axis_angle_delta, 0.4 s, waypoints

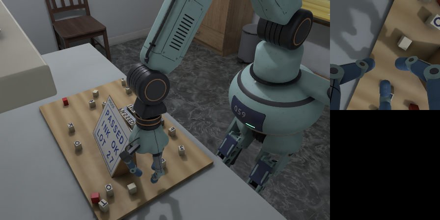R 505 52 875, 10 11 -99, -9 -99 -12, 35, tips 0 -26 146, 22 13 147, -22 13 146. Base. Camera 723 435 1429, -45 -64 -62, -82 58 0

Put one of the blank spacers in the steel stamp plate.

position: 4.7 -0.6 -1.6; rotation: 0.05 -0.90 -0.43 0.9; gripper: 3.5; thumb: 0.0 0.0 0.0; index: 0.0 0.0 0.0; middle: 0.0 -0.1 0.1
base: 0.0 0.0 0.0
